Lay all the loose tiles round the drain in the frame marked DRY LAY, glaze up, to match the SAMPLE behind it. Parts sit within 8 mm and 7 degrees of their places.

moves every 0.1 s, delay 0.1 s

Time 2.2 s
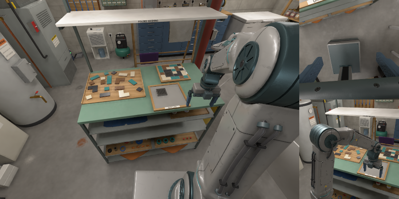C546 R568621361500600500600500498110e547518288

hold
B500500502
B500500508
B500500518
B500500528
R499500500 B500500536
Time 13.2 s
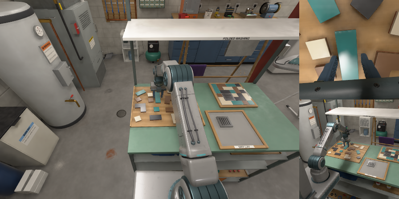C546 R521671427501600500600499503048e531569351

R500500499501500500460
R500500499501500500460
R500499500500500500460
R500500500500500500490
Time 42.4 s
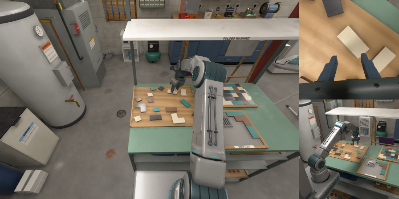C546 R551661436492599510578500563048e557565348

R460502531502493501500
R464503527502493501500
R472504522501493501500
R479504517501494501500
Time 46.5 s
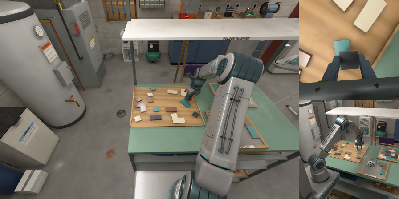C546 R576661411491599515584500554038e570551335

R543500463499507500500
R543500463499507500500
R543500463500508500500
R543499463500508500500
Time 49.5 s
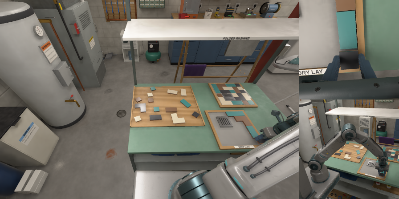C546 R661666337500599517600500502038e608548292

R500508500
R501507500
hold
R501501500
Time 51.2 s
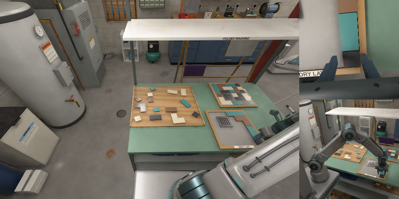C546 R660666338500599517600500502048e607547294

R470490534498501500500
R465494539498501500500
R464497542498501500500
R463499542498501500500
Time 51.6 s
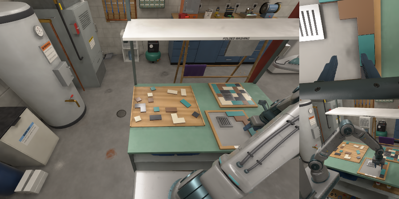C546 R648661352500599514600500500048e599543302

R463500542498502500500
R463500542498501500500
R464500542498501500500
R464500542498501500500
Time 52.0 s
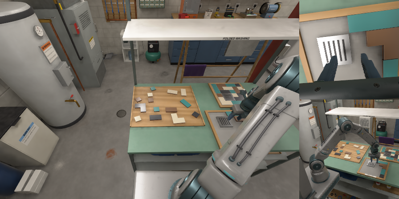C546 R633661370501599511600500498048e590544314

R463500542498501500500
R463500542498501500500
R463500542499501500500
R463500542499501500500
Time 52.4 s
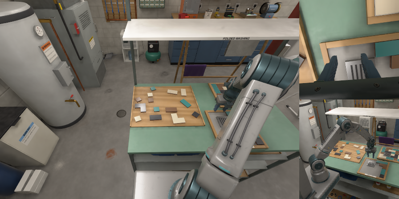C546 R618661388501600508600499497048e581547325

R463501542498502501500
R464500542
R464500542498501500500
R463500542498501500500
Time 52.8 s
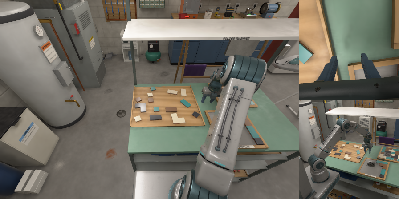C546 R602661406500600506600500494048e573554336

R463501542498501500500
R464501542499501500500
R466501540499501500500
R468502537499501500500
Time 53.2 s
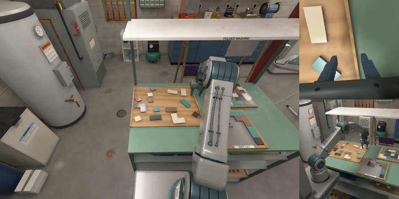C546 R587661424501600503600499493048e564564346

R473504531499501500500
R479504524499501500500
R486504517499501500500
R491504511
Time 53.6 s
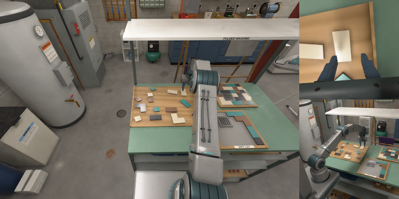C546 R576663437501600500600499491048e558578354

R495503506
R498501502
hold
hold
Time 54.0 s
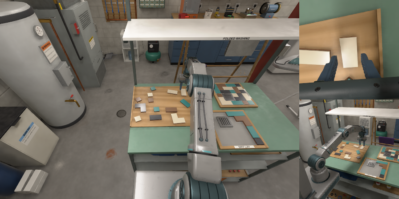C546 R573664440501600500600499491048e557584356

hold
R501508500
R501515500
R501517500
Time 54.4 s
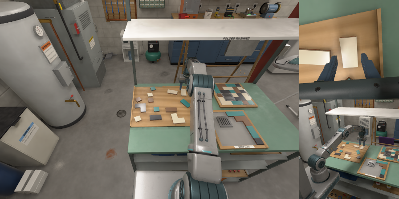C546 R573665440501600500600499491048e557584357

R500513500
R500509499
R500506500
hold
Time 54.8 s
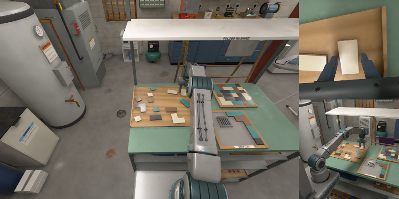C546 R573671440501600500600499491048e557587357

hold
R500499500500501500460
R500500500500501500460
R500500500500500500462
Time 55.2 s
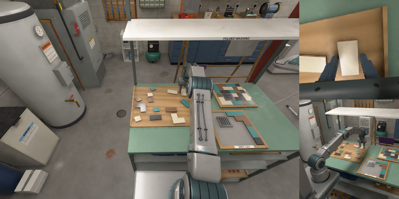C546 R573671440501600500600499490038e557587357

hold
R500499500
R500494500
R501487499
R506483493
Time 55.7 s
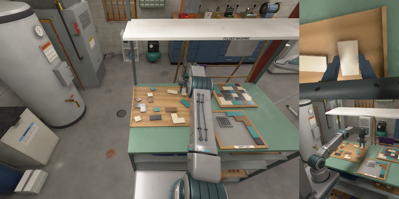C546 R573670440501600500600499490038e557587357

R513483486
R522484478500499501500
R529487471499498501500
R534491466
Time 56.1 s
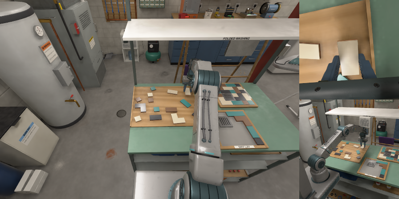C546 R580663433500600500600500491038e560577353

R537495463500499500500
R538498461500499499500
R539499460500498499500
R539499461
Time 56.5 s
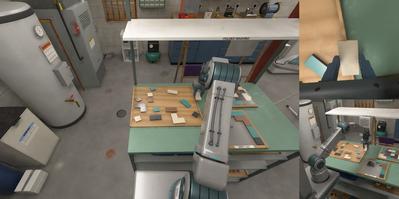C546 R595662418501600500600499493038e567564345

R539499461499499500500
R539499461499499500500
R539500461500498500500
R539500461
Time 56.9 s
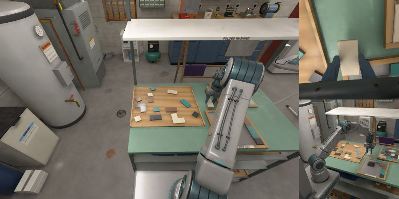C546 R611661401501600500600499496038e576556336

R539499461500499500500
R538499461
R538499461500499500500
R538500461499498500500
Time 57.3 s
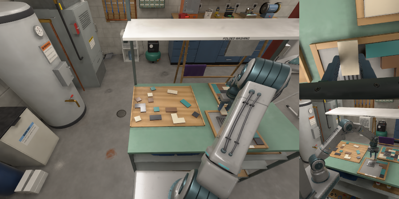C546 R628661384500600500600500497038e584552328

R538500461
R536501464500499500500
R532503468500499500500
R525504474500499500500
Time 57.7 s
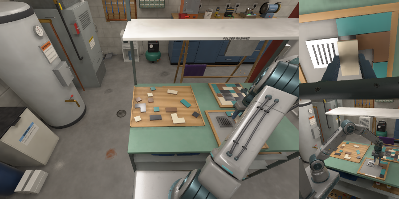C546 R643662368500600500600500499038e592550319

R519504481500499500500
R513503487
R508503492
R503502497
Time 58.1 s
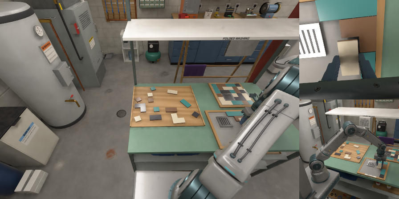C546 R650663361500600500600500500038e597551315

hold
hold
R500506500500499500500
R500511500
R500512500
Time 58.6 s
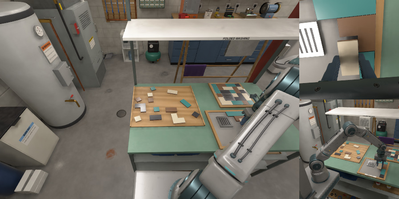C546 R651665360500600499600500501038e598552315

R500509500
R500507500
R500506500
R501504501
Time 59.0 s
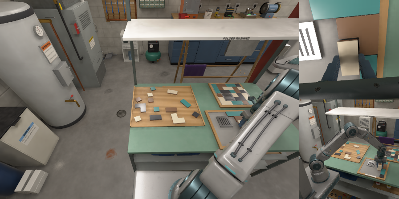C546 R651669360500600499600500501038e600554316

R501501501
hold
hold
R500500500500500500510
R500500500500500500505
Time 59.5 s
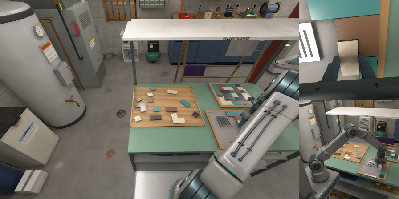C546 R651670361500600499600500501038e600555317

hold
hold
R500499500
R500494500
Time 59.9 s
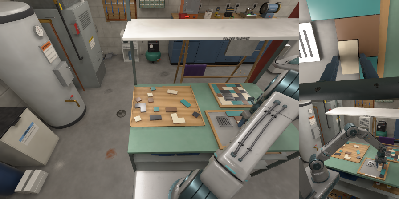C546 R651670361500600499600500501043e600555317

R499488501500500500505
R492485504
R482485508
R471487514
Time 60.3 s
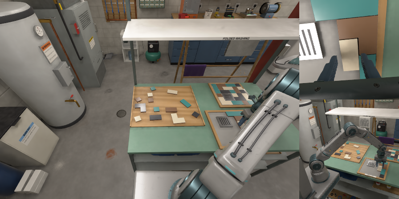C546 R650666361500600499600500501048e598553316

R462490518500499500500
R456493522500498500500
R452496524
R449498525500499500500
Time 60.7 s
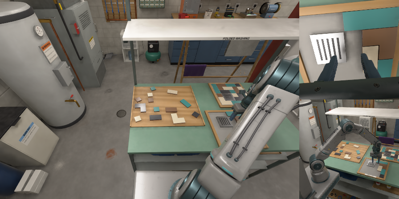C546 R635662369500600500600500503048e590547318

R449499525500499500500
R449500525500499500500
R449500525500499500500
R449500525500498500500
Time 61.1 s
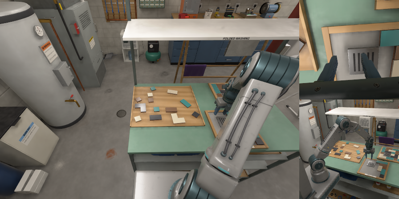C546 R614661379501600500600499504048e579544324

R450500525
R450500525
R449500525500499501500
R449500525
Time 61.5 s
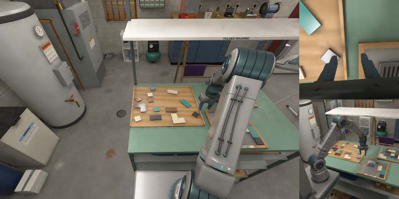C546 R593661390501600500600499506048e568544329

R449500524500499500500
R450500525500499500500
R449500525500498500500
R450500525
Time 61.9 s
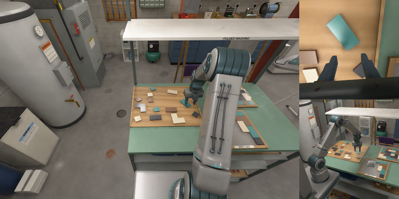C546 R572661401501600500600499507048e557547335

R449500524500499500500
R449500525500499500500
R450500525
R450500525501499500500
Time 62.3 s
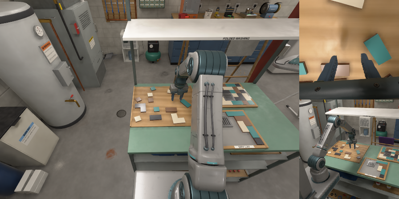C546 R550661412501600499600499509048e546551341

R450500525501498501500
R449500525
R450500525500499500500
R454502523500499500500
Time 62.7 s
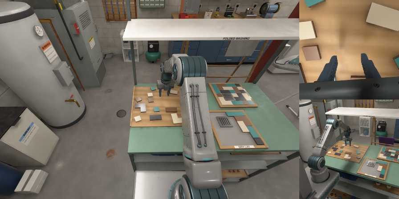C546 R529661422500600500599500511048e536559346

R459503520
R467504516500499500500
R475504512
R483505508501499500500
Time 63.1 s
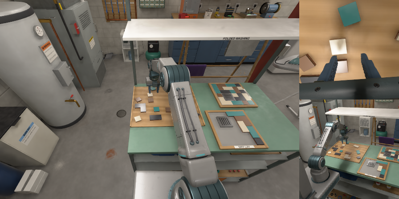C546 R512662431501600499599499512048e527571351

R491504505
R496502503
hold
R500500500
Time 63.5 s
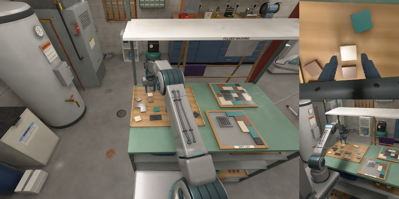C546 R507664434501600500599499513048e524575353

hold
hold
hold
R500508500
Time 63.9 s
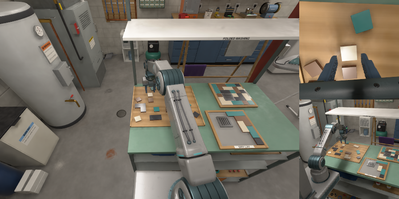C546 R507664434501600500599499513048e524575353

R500515500
R500517500
R500513499
R500509499
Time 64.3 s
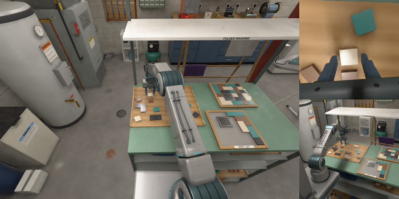C546 R507669434501600500599499513048e524578354

R500506500
hold
hold
R500499500500500500460
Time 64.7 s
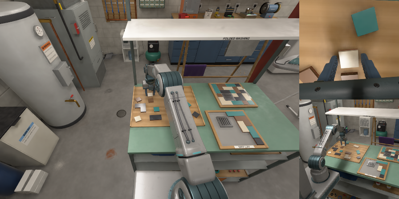C546 R507671434501600500599499513048e524579354

R500500500500500500460
R500500500500500500460
R500500500500500500490
R500499500500500500490
R500493500500500500490
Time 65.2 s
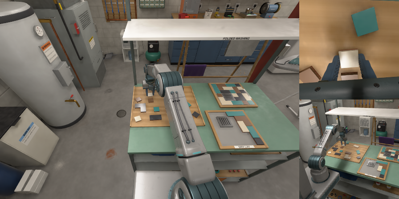C546 R507671434501600500599499513038e524579354

R502487499
R508483494500503500500
R516483489500506500500
R526484483500510500500
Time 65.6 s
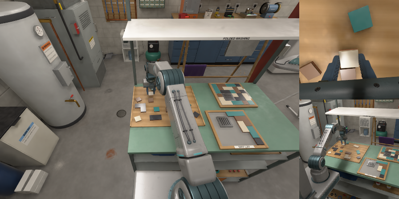C546 R509666432501600500599499511038e524575353

R535488477499513500500
R542492472499515500500
R545495470500515500500
R547497469500515500500
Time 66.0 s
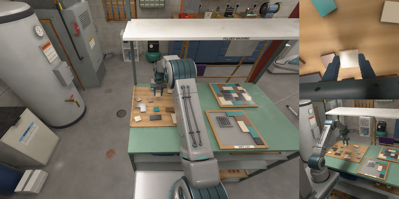C546 R524662422501600500600499491038e530562347

R548499468500515500500
R548500468499515500500
R548499469499515500500
R547499469500515500500
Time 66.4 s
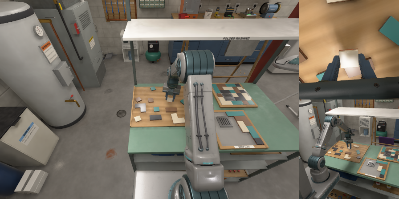C546 R544661408501600500595499470038e539550340

R547500469500515500500
R547500468500514500500
R547500469499514500500
R547500469499515500500
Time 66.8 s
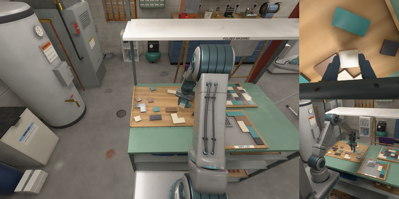C546 R563661395500600500587500450038e547543333

R547500469500515500500
R548499468500515500500
R548499468500515500500
R547500469500515500500
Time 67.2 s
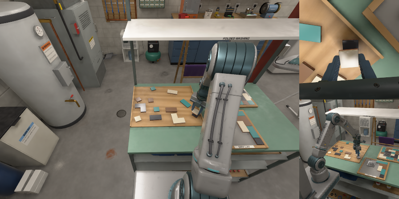C546 R583661382500600500574500432038e555539328

R547500469499514499500
R547500469499514499500
R547500468500515500500
R547500468500515500500
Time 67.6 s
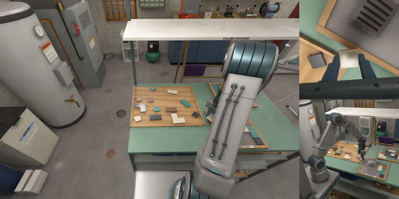C546 R603661368500600499558499418038e564538323

R548499469500515500500
R547500469500515500500
R548500469500515500500
R547500468500515499500
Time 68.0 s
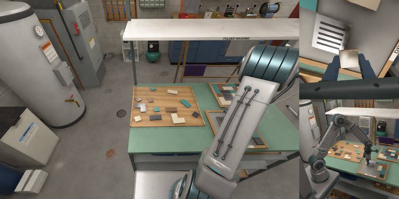C546 R623661355500600500538500408038e573538319

R546500469500514499500
R543502471500514500500
R539503474500515500500
R531504479500514500500
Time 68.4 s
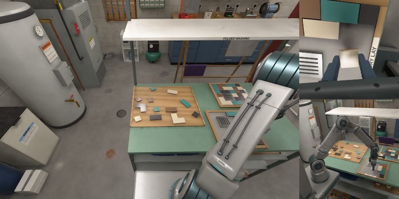C546 R641662342500600500518500402038e583541316

R524503485500511499500
R516504490500508500500
R510504494500505500500
R504502497
